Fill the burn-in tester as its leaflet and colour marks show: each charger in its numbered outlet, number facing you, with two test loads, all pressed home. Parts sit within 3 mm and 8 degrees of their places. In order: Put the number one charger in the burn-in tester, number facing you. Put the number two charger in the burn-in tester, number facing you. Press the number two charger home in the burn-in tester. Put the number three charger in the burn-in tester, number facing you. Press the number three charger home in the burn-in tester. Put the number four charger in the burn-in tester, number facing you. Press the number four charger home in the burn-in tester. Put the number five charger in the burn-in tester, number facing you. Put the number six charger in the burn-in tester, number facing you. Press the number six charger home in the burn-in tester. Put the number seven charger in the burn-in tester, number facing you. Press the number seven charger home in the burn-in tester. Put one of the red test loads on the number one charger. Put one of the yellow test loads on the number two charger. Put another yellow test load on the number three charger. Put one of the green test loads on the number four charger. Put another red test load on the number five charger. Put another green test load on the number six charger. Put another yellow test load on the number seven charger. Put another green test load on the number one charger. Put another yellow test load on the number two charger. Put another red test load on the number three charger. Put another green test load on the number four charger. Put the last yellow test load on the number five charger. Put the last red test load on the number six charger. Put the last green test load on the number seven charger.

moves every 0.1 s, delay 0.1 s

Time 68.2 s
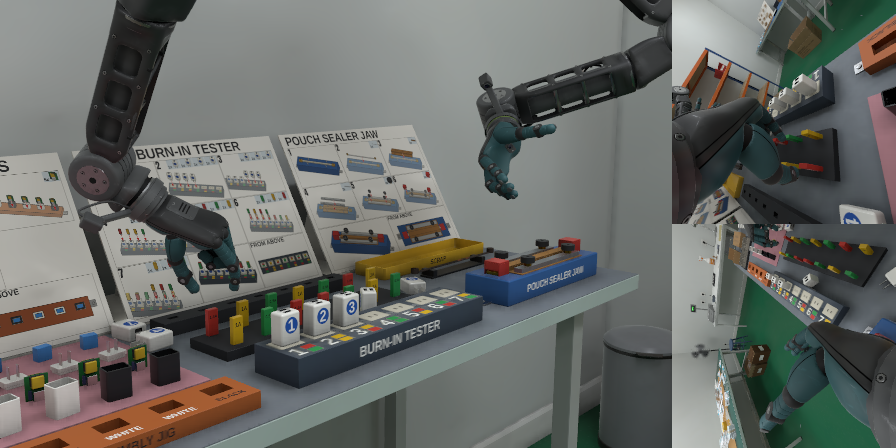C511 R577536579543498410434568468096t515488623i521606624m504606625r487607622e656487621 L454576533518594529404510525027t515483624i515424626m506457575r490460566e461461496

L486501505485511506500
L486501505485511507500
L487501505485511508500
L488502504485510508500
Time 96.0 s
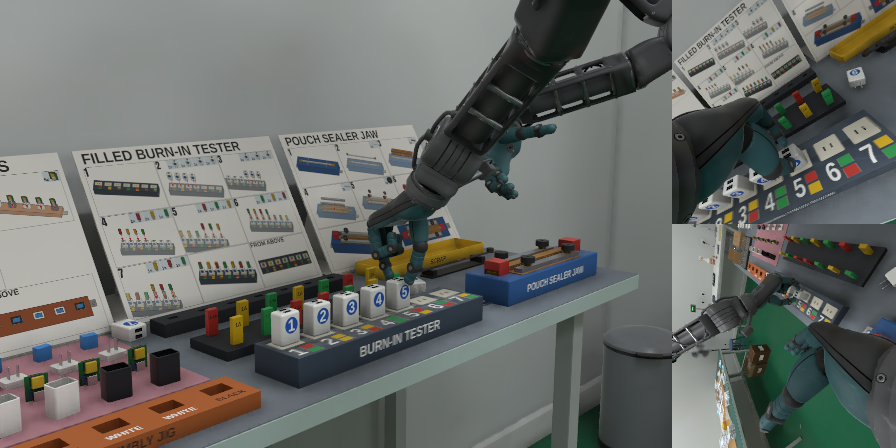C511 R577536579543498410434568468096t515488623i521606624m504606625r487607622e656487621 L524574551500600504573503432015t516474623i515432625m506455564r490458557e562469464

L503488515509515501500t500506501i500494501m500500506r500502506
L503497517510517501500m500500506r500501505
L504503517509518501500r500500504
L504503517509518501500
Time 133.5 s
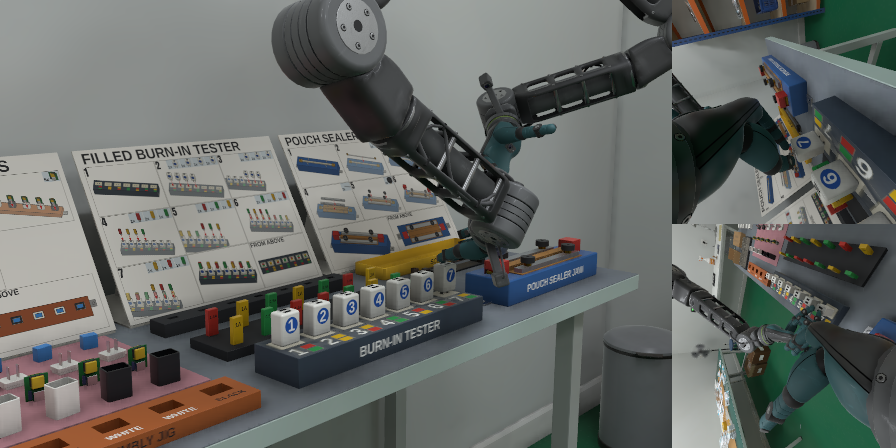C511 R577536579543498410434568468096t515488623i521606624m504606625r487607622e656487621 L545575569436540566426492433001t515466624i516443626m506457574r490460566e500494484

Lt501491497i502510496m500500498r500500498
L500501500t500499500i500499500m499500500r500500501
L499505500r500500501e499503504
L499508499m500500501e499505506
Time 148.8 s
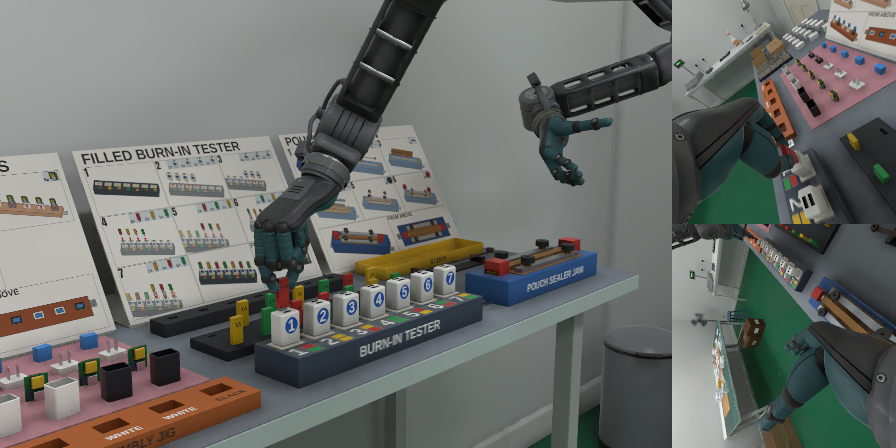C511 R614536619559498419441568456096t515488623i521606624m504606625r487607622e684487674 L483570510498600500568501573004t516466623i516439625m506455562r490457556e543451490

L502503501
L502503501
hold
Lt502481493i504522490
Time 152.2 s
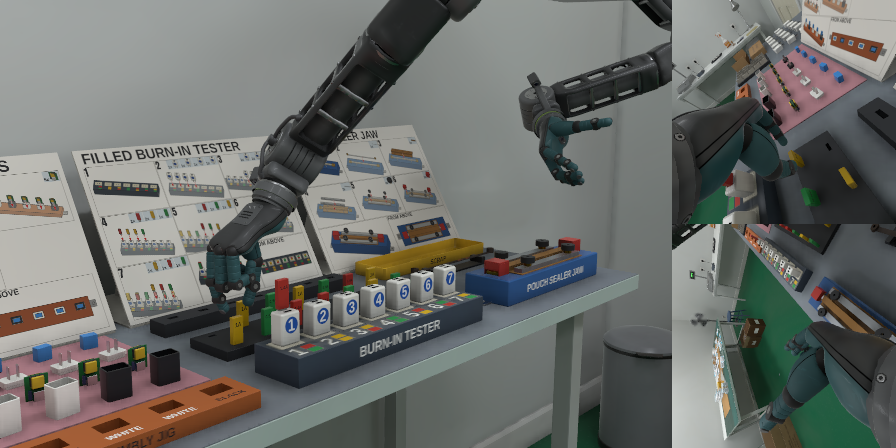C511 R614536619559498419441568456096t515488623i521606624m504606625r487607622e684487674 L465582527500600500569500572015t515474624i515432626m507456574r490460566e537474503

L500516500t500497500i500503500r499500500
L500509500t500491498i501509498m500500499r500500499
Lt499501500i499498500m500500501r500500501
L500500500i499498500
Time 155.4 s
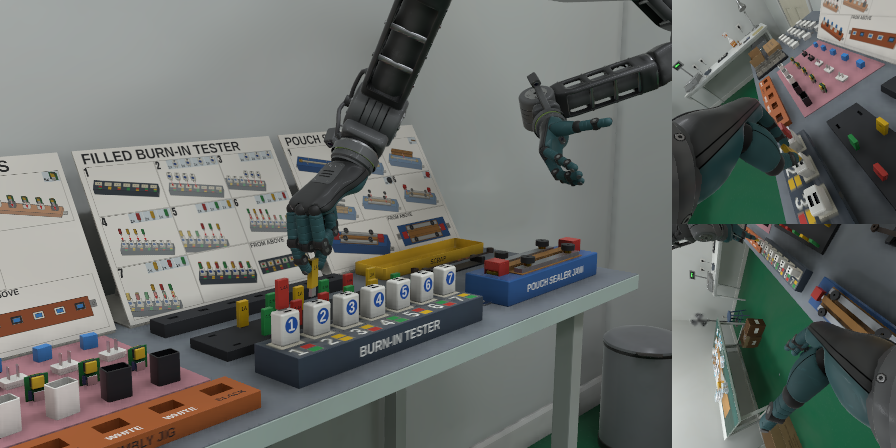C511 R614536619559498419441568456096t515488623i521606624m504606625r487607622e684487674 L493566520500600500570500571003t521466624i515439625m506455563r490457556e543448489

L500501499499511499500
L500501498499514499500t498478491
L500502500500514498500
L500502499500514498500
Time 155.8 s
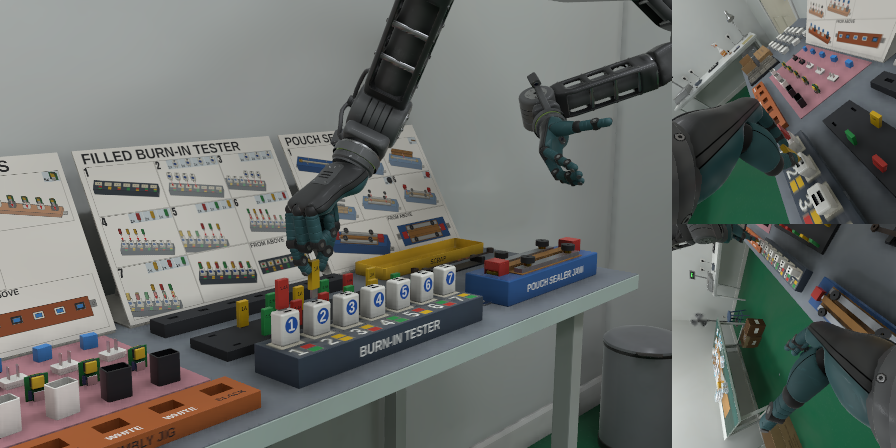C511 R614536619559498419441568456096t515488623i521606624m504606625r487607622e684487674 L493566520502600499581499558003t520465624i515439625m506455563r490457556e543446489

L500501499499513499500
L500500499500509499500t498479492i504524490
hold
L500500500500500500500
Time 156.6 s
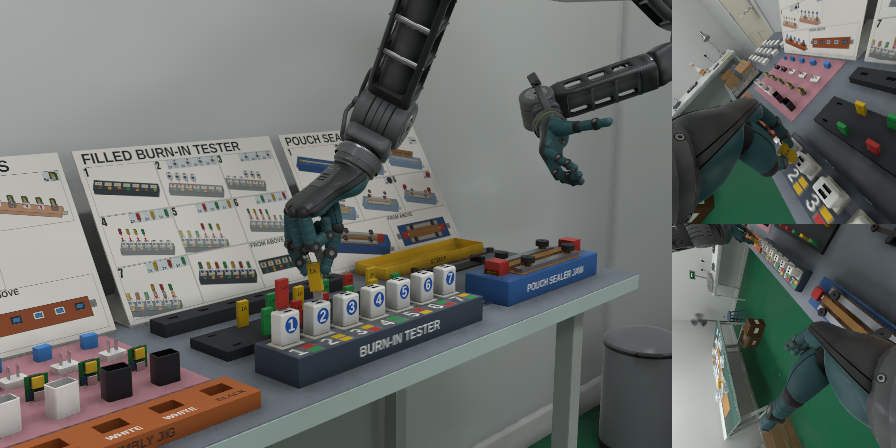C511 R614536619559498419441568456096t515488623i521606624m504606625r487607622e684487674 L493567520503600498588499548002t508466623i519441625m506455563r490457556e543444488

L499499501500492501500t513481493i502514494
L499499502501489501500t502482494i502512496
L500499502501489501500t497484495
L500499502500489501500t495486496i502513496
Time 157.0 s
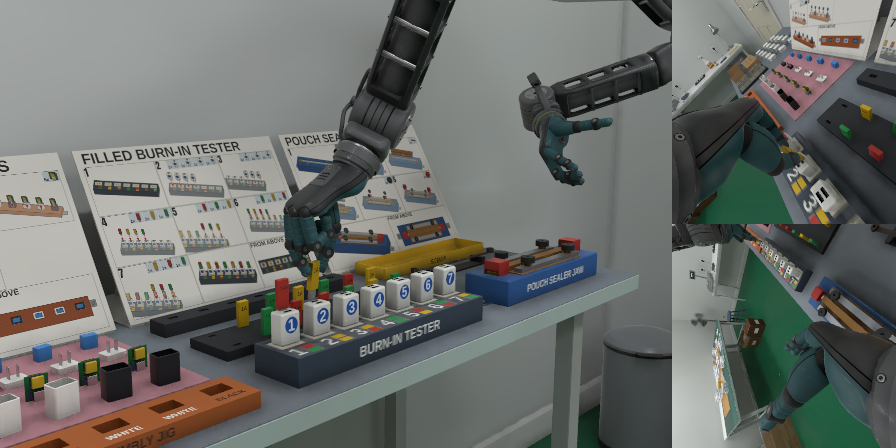C511 R614536619559498419441568456096t515488623i521606624m504606625r487607622e684487674 L493566520502600499582499558004t523466624i516440625m506455563r490457556e543446489

L500499501500490501500t495488496
L499499501500490502500i502514495
L499499501500490501500
L500500502501493501500t500488496
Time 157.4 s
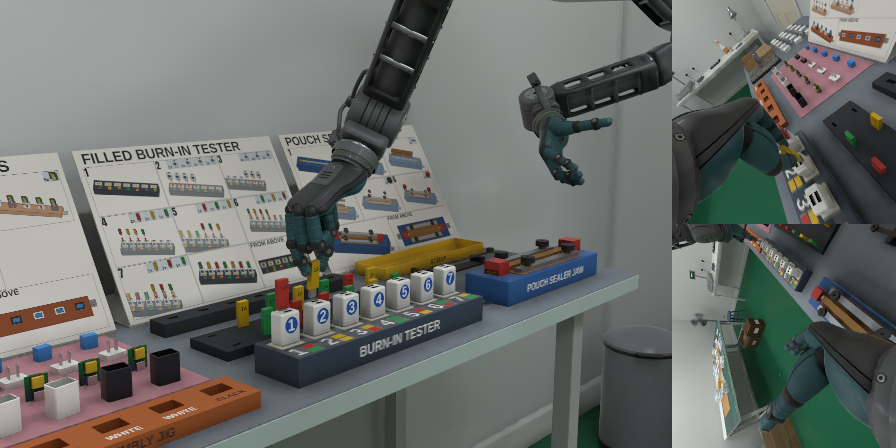C511 R614536619559498419441568456096t515488623i521606624m504606625r487607622e684487674 L493566520500600500572501569004t518467624i515439625m506455563r490457556e543449489

hold
L500500500500500500500
hold
hold
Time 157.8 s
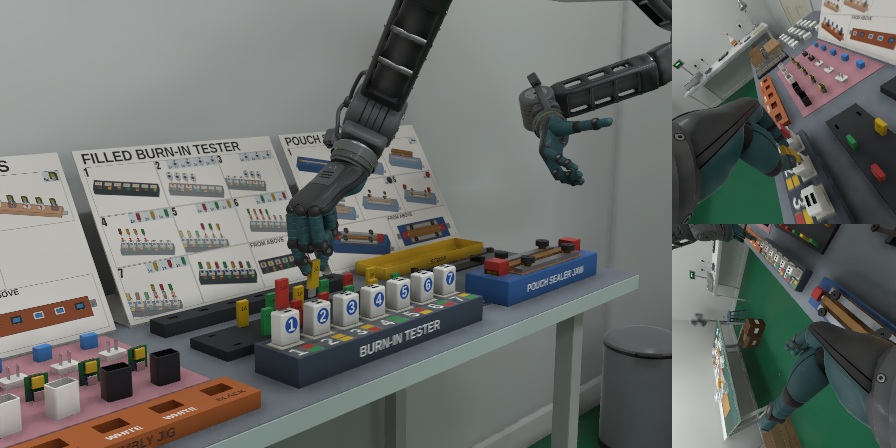C511 R614536619559498419441568456096t515488623i521606624m504606625r487607622e684487674 L493566521499600500569500572004t518467624i515439625m506455563r490457556e543449489

hold
Lt499488496i502513495
L500500500498502499500
L500501499495506497500
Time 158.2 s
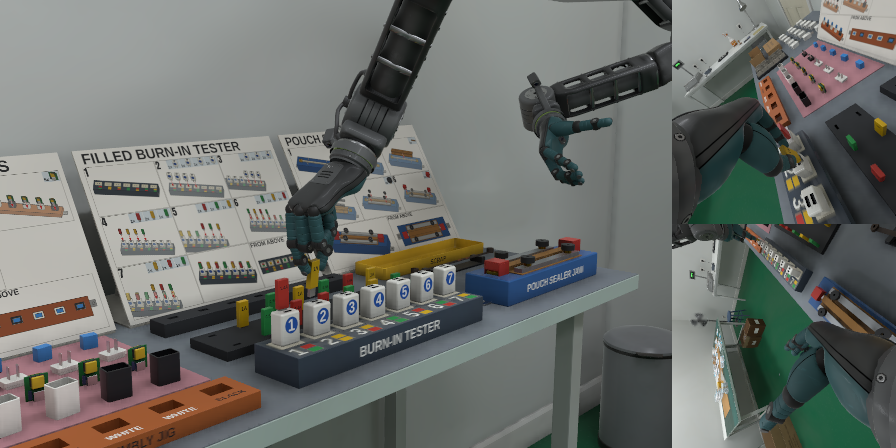C511 R614536619559498419441568456096t515488623i521606624m504606625r487607622e684487674 L493566521500600498571501570005t516467624i516440625m506455563r490457556e543449489

L500501500493508496500
L500502500493509495500
L500502500495507496500
L500501499497504498500
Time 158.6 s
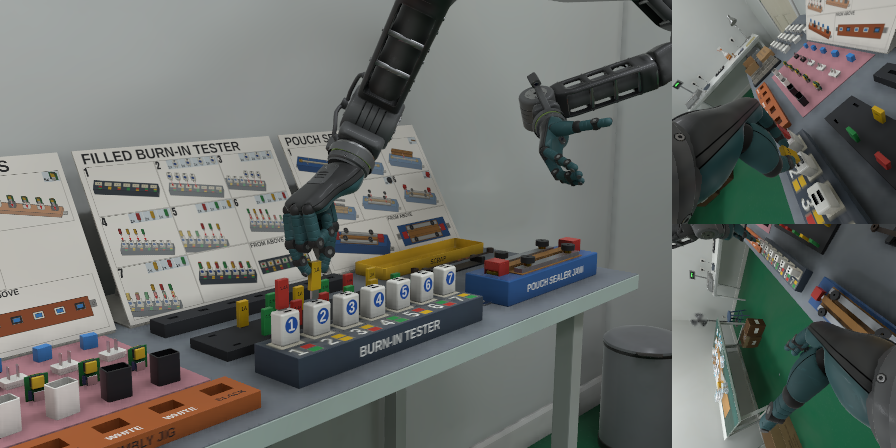C511 R614536619559498419441568456096t515488623i521606624m504606625r487607622e684487674 L493567520506599490578502562005t516467624i516440625m506455563r490457556e543451490

hold
hold
L499500500501495500500
L499501500503491499500
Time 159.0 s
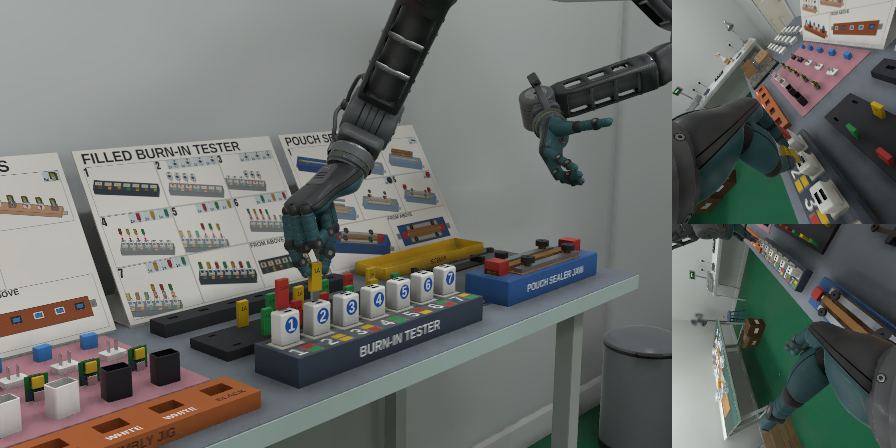C511 R614536619559498419441568456096t515488623i521606624m504606625r487607622e684487674 L493567520506599490576502565005t516467624i516440625m506455563r490457556e543452490

L499502501503493499500
L499502501501497500500
L500503500
L500503500
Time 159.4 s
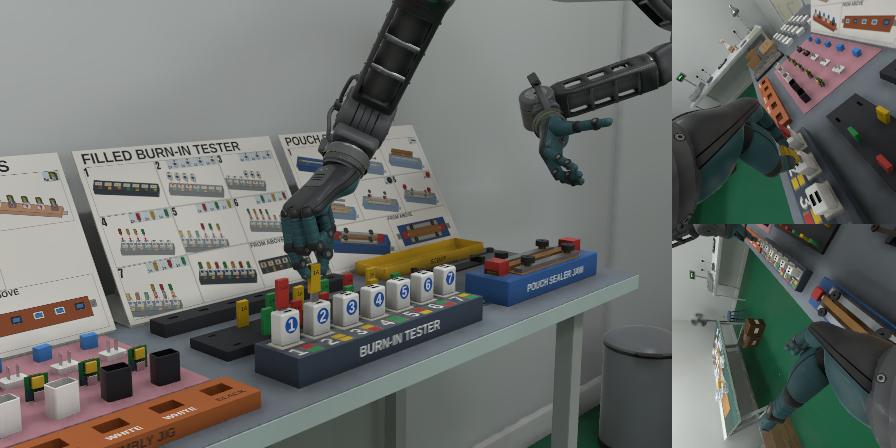C511 R614536619559498419441568456096t515488623i521606624m504606625r487607622e684487674 L493568520507599492573500569005t516467624i516440625m506455563r490457556e543453490

hold
hold
hold
L500502500501499500500
L500504499502499500500
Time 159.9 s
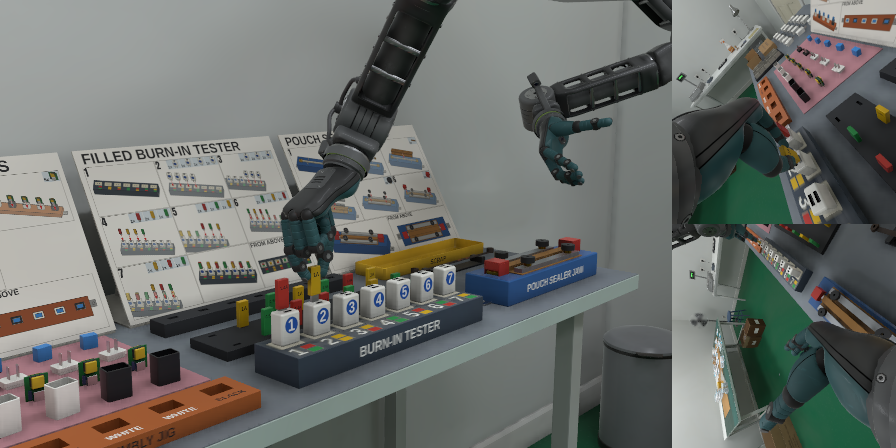C511 R614536619559498419441568456096t515488623i521606624m504606625r487607622e684487674 L493568521507599492573500569005t516467624i516440625m506455563r490457556e543453490

L500505500
L501504500
L501504501
L502503501t499488497
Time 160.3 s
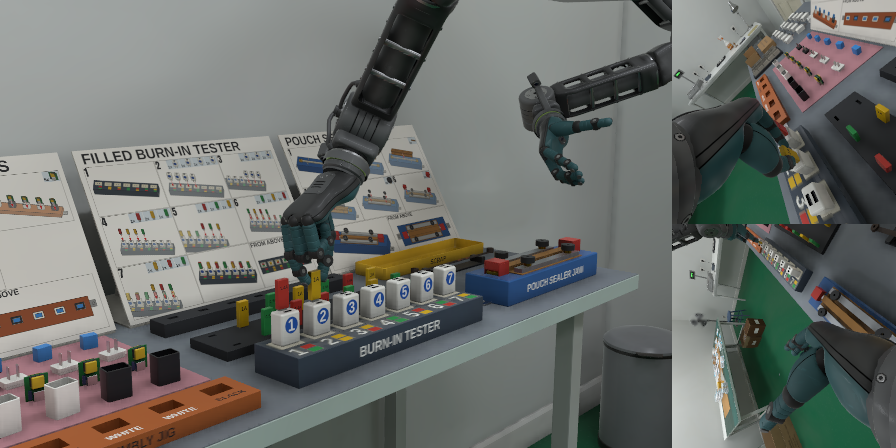C511 R614536619559498419441568456096t515488623i521606624m504606625r487607622e684487674 L493570520507600494572499569005t516467624i516440625m506455563r490457556e543454491

hold
hold
hold
L501501500t500493498i501506498
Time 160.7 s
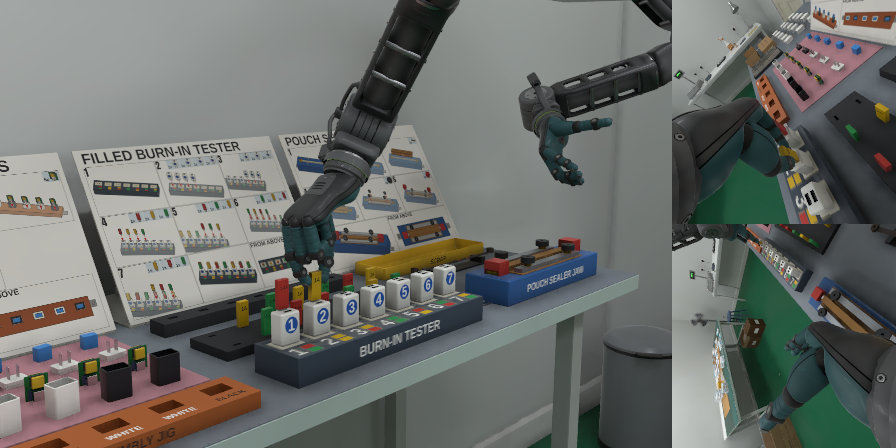C511 R614536619559498419441568456096t515488623i521606624m504606625r487607622e684487674 L493570521507600494572499569005t515468624i516440624m506455563r490457556e543455491

L500500500t501500500i500501500
Lt500502500i500498500
Lt500504500i500496500
Lt500504500i500496500
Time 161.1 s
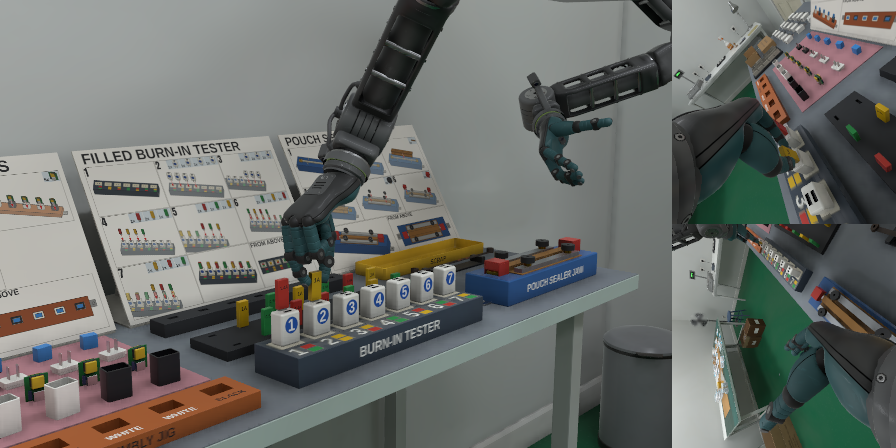C511 R614536619559498419441568456096t515488623i521606624m504606625r487607622e684487674 L493570520507600494572499569008t515470624i516438625m506455563r490457556e543454491

hold
Lt500503500m500499503r500502504
L500498500i499498500m500500505r500501505
L500489500m500503506r500501506
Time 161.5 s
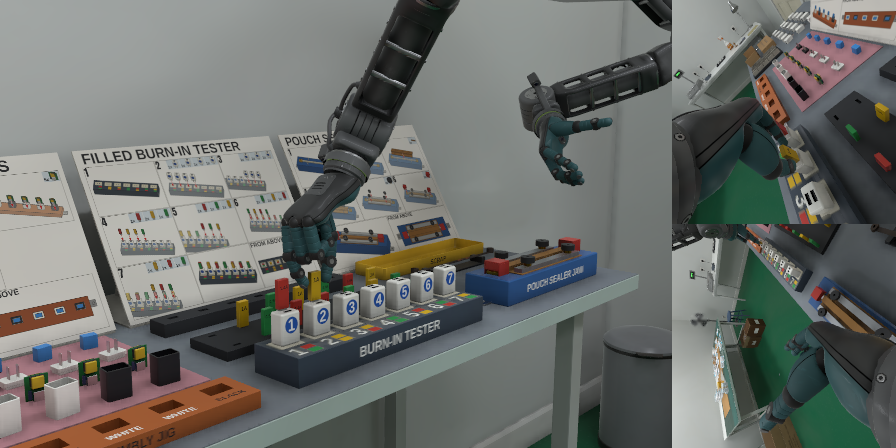C511 R614536619559498419441568456096t515488623i521606624m504606625r487607622e684487674 L493570521507600494572499569014t515474624i515434625m506455565r490459559e543454491

L499480502500501500500m500501507r500501506
L498478510500504501500i500499500m500499504r500501505
L497484522500507501500m500499504
L495499536500509502500
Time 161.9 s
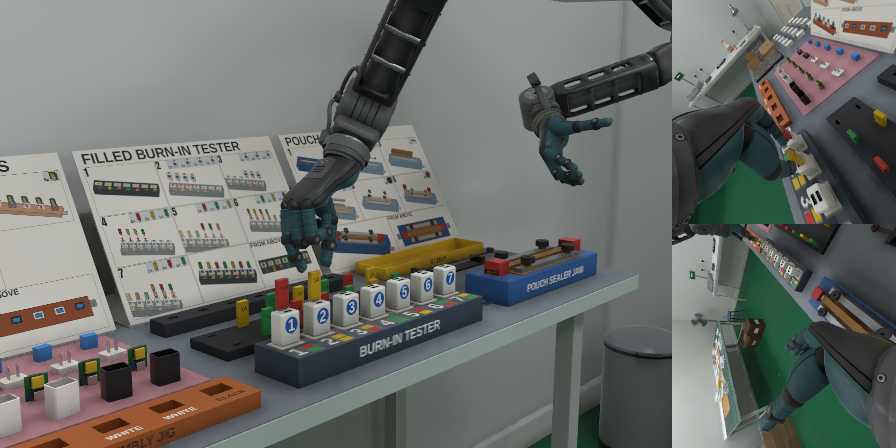C511 R614536619559498419441568456096t515488623i521606624m504606625r487607622e684487674 L493563523506600494575500566015t515474624i515432625m506456571r490460565e542450490

L493512545500509503500m500500502r500500501e496535512
L494520549501506504500m500500502
L493521550502503504500
L493521549503498503500
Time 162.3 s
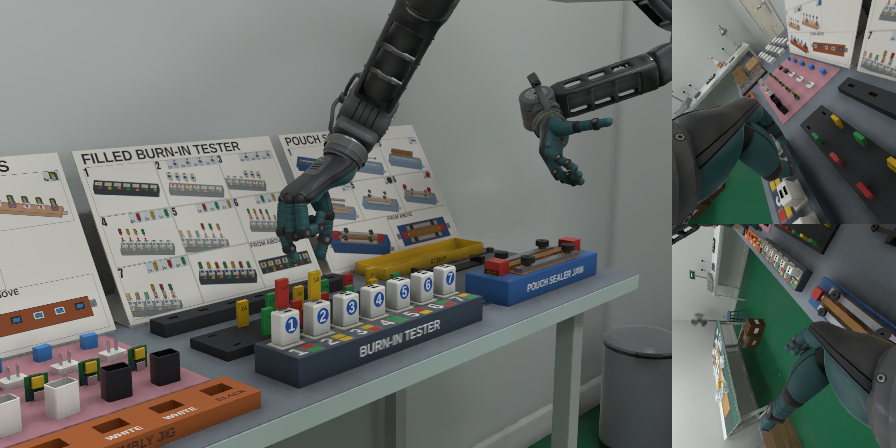C511 R614536619559498419441568456096t515488623i521606624m504606625r487607622e684487674 L489569544501600494581503558015t514474624i515432625m506456574r490460566e541466496

L493520548503494503500
L493519544504491502500
L495518539504490500500
L495515529502492500500
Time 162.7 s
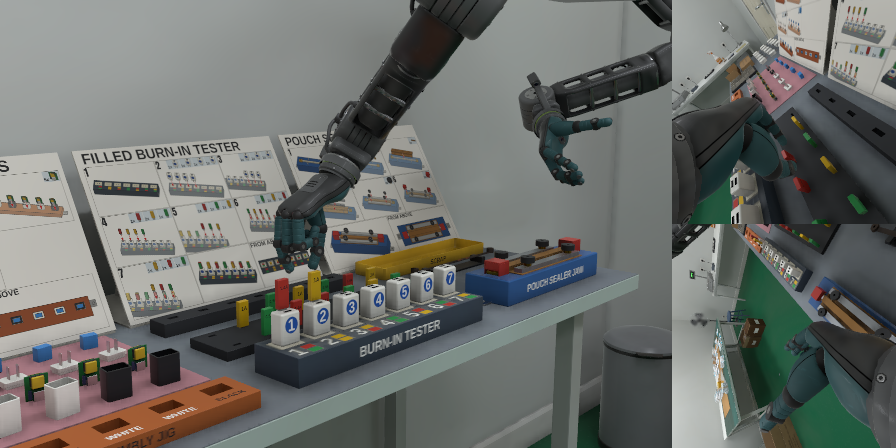C511 R614536619559498419441568456096t515488623i521606624m504606625r487607622e684487674 L486576561498600499575502566015t514474624i515432625m506456574r490460566e540483509

L497512518501495499500e495516519
L499508508
L499503502500499500500
hold
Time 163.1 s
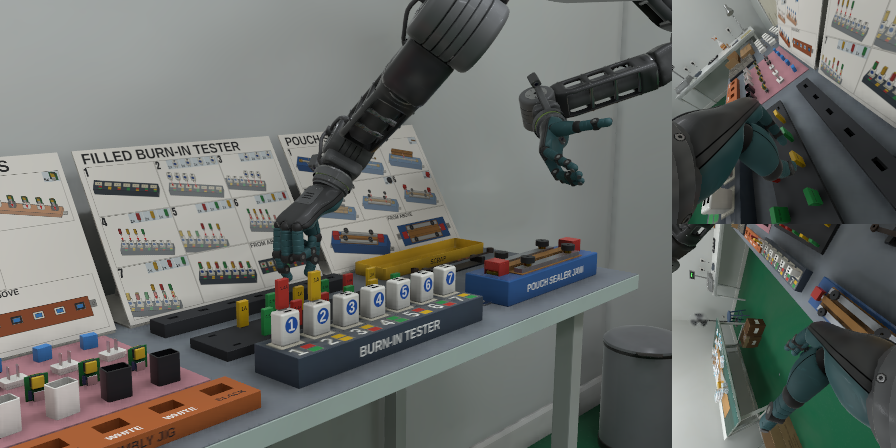C511 R614536619559498419441568456096t515488623i521606624m504606625r487607622e684487674 L485580568500600500571500570015t514474624i515432625m506456574r490460566e539488514

hold
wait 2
L500500499
hold
hold
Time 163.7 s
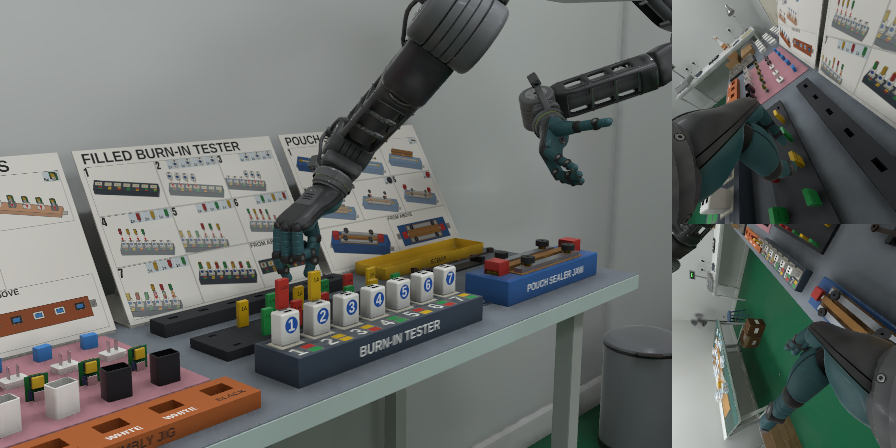C511 R614536619559498419441568456096t515488623i521606624m504606625r487607622e684487674 L485580567499600500571500570015t514474624i515432625m506456574r490460566e539488514

hold
L500507500501499500500
L500514499t501497500i500503500
L501518500
L501516500
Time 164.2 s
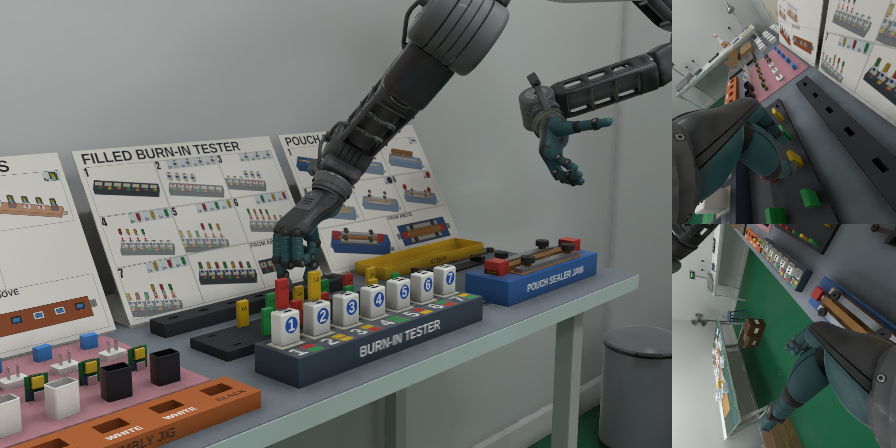C511 R614536619559498419441568456096t515488623i521606624m504606625r487607622e684487674 L485584567499600501570500571013t515473624i515433625m506456574r490460566e540490515

L500509500t500496499i500503499r500500499
L500503500t500499500i500501500r500501500
Lt500496499i500504499m500500499r500500499
Lt500498501i500501501m499500500r500500501
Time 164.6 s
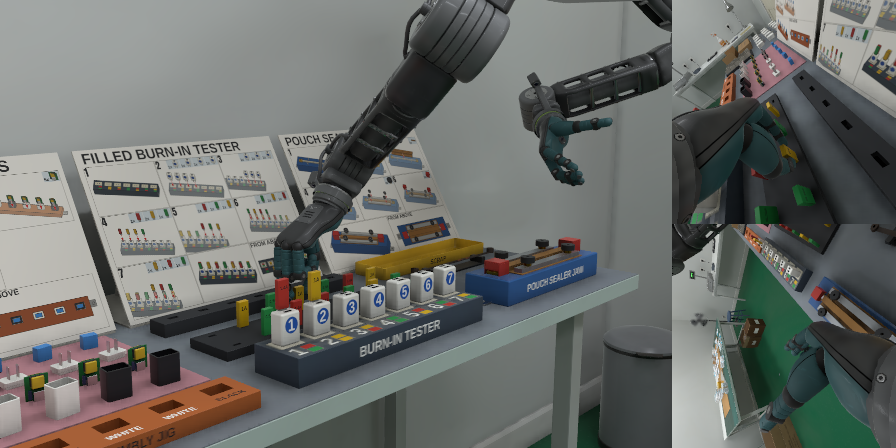C511 R614536619559498419441568456096t515488623i521606624m504606625r487607622e684487674 L485587567499600501570500571007t515469624i515436624m506456574r490460566e540491517

Lt500497501i500502501m500500501
Lt500497501i500502501m500500501
Lt499495500i500505500
Lt500497499i500502499
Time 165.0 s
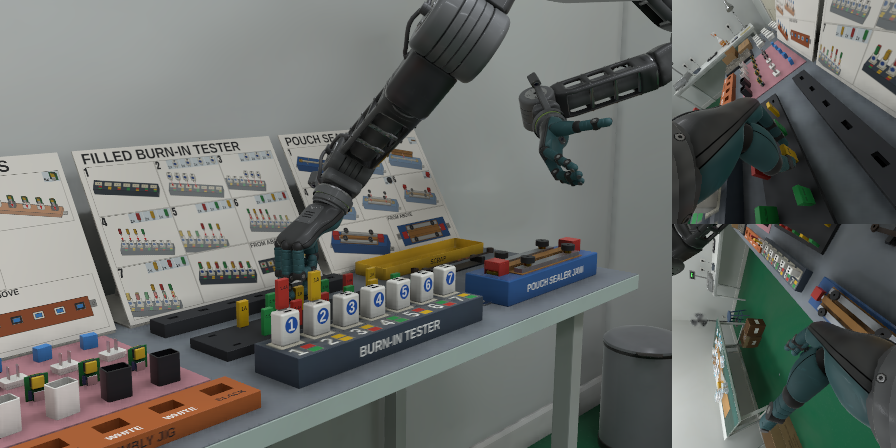C511 R614536619559498419441568456096t515488623i521606624m504606625r487607622e684487674 L485587567499600501570500571005t515467625i515437626m506456575r490460566e540491516

Lt500492497i501508497m500500499r500500498
Lt501486495i502513495m500500497r500500497
Lt502483494i503516495
Lm500500497r500500497
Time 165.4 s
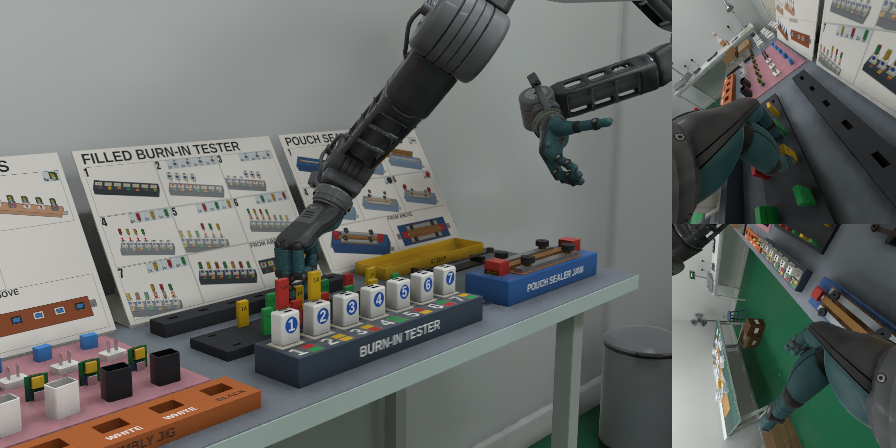C511 R614536619559498419441568456096t515488623i521606624m504606625r487607622e684487674 L485587567499600501570500571003t515466624i515438625m506456572r490460564e540491516

Lm500500497r500500497
Lt502485495m500500497
Lm500500497r500500497
hold
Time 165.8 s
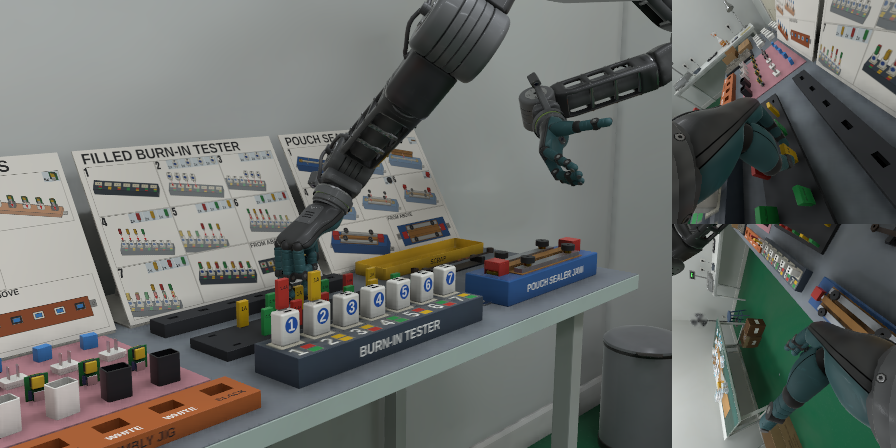C511 R614536619559498419441568456096t515488623i521606624m504606625r487607622e684487674 L485587567499600501570500571003t515466624i516438625m506456569r490460560e540491516

L500498500m500500497r500499497
L500488500
L501477498
L505469488502498500500m500500497r500499498
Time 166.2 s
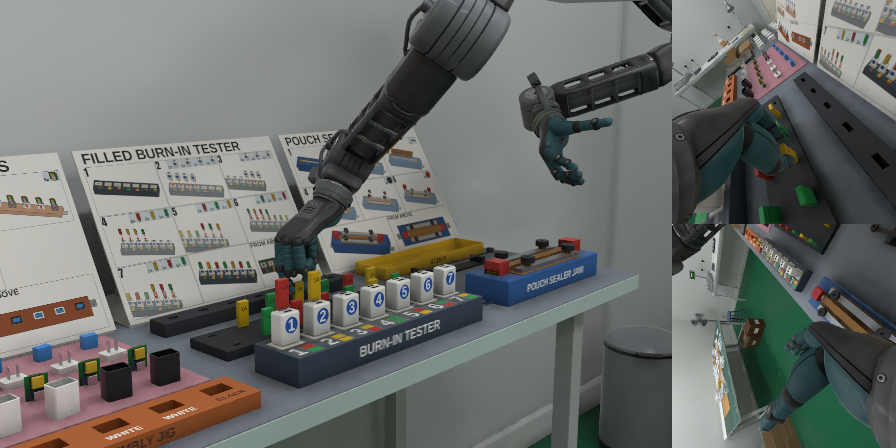C511 R614536619559498419441568456096t515488623i521606624m504606625r487607622e684487674 L485582567499600501570500571003t515466624i516438625m507456566r490459558e540489514

L510468476503497500500
L516472462504496500500e505460463
L521479455504496500500t503485495m500499498r500499499e506453462
L523482451502498500500
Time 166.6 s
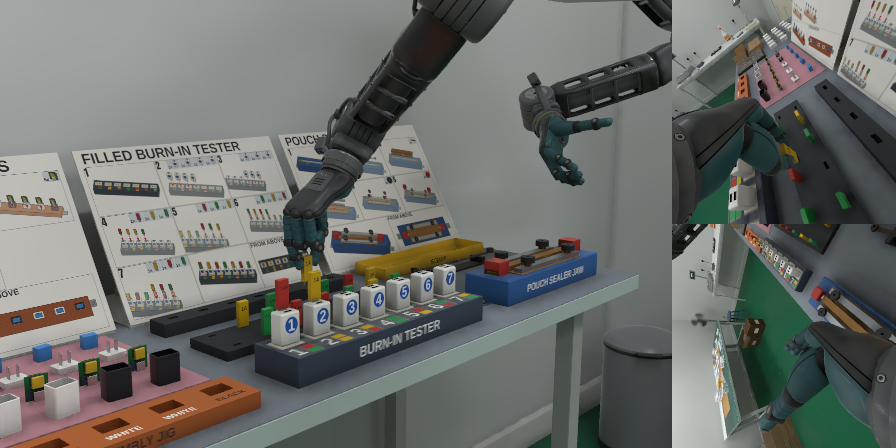C511 R614536619559498419441568456096t515488623i521606624m504606625r487607622e684487674 L493570551498600507566496575004t516466624i516438625m507455563r490457556e542474500

L523483451500500500500
L521484455497502500500
L519487460496503499500
L514496472497503499500
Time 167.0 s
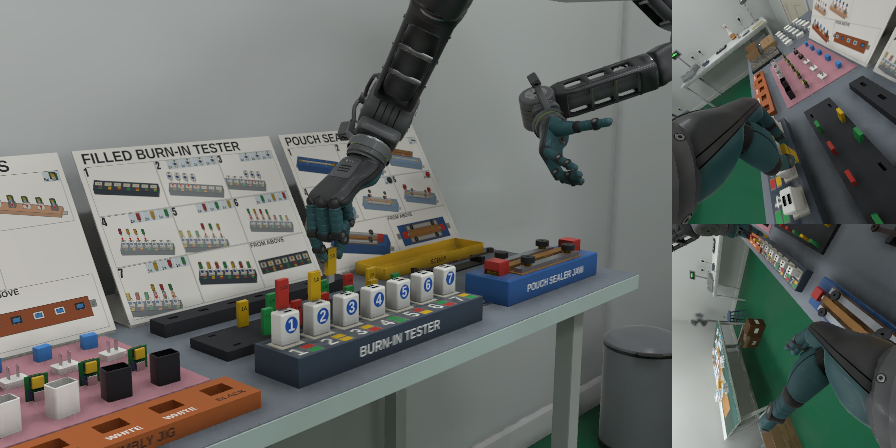C511 R614536619559498419441568456096t515488623i521606624m504606625r487607622e684487674 L501565535498600503568498573004t516466624i516438625m507455562r490457556e544455490

L508504483498502499500
L503506493498501499500
hold
hold
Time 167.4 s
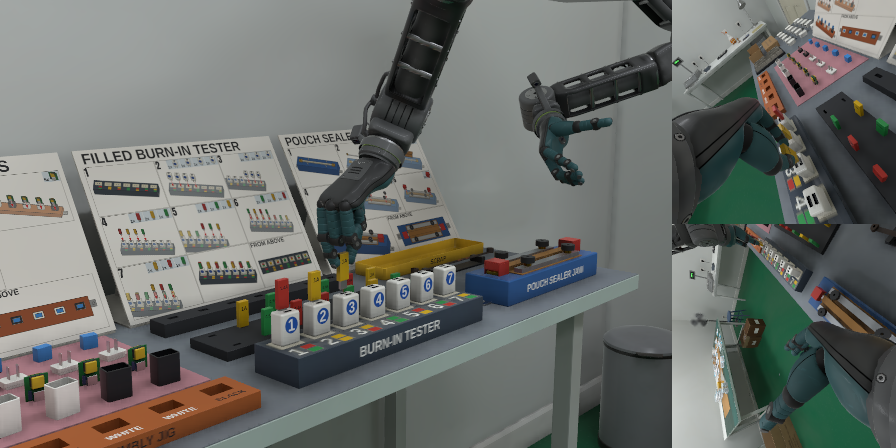C511 R614536619559498419441568456096t515488623i521606624m504606625r487607622e684487674 L503566530500600501569500572004t516466624i516438625m507455562r490457556e544452489

L500500500
hold
L501502502498500501500
L502504503497500502500
L502505502
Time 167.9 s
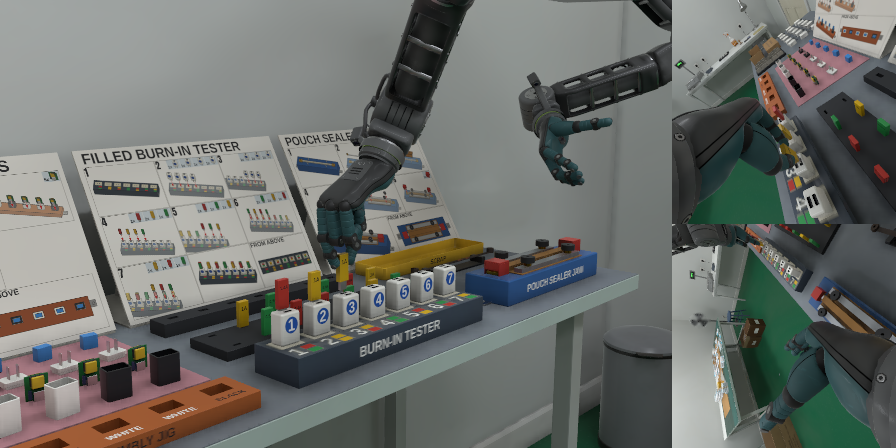C511 R614536619559498419441568456096t515488623i521606624m504606625r487607622e684487674 L503567531498600498569502572004t516466624i516438625m507455562r490457556e545455490

L500504500
L499503500499500500500
L500503501
hold
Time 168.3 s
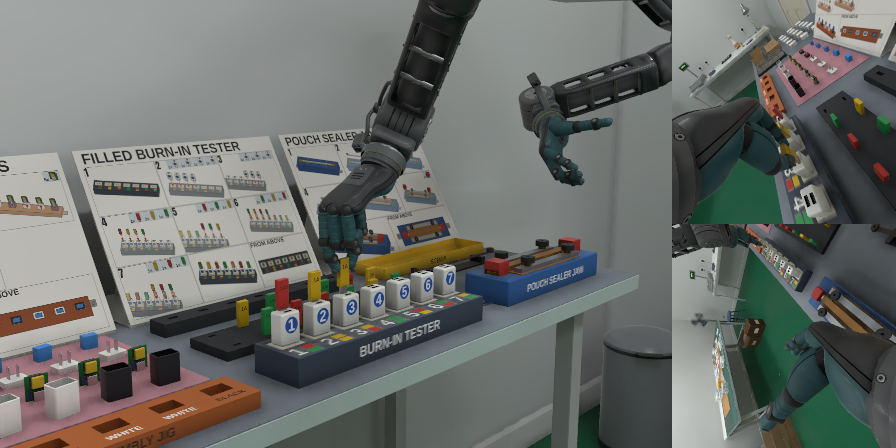C511 R614536619559498419441568456096t515488623i521606624m504606625r487607622e684487674 L503568531498600497569503572004t516466624i516438625m507455562r490457556e545457490

hold
hold
hold
L500502499501500500500
L500504499502501500500
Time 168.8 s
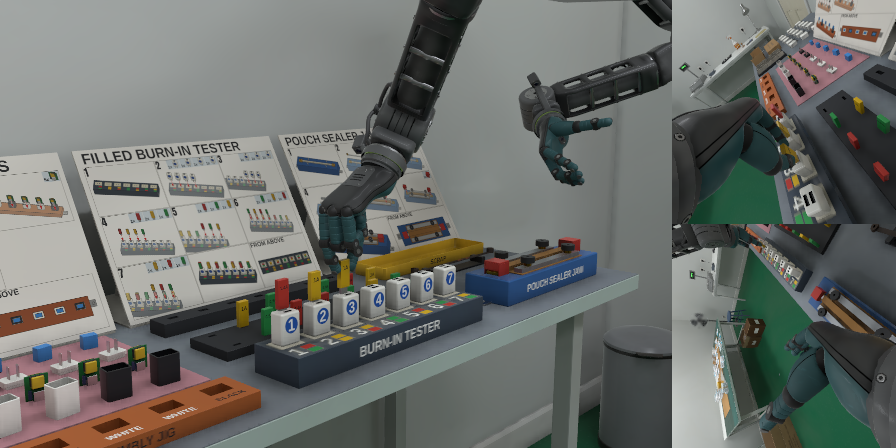C511 R614536619559498419441568456096t515488623i521606624m504606625r487607622e684487674 L503569531498600498569503572004t516466624i516438625m507455562r490457556e545457490

L500505499
L500504500
L501504501
L502503501
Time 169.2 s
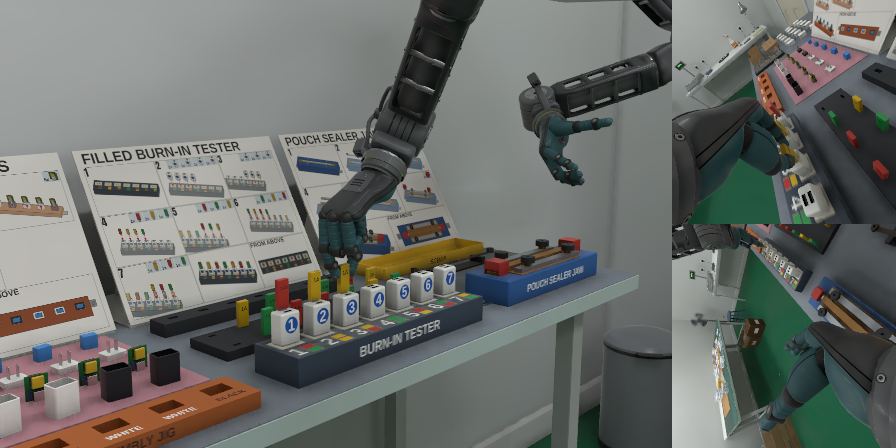C511 R614536619559498419441568456096t515488623i521606624m504606625r487607622e684487674 L503570531498600499570502571004t516466624i516438625m507455562r490457556e545457491

hold
hold
hold
L501501500t501492498i501508498
L500500500t500501500i500501500
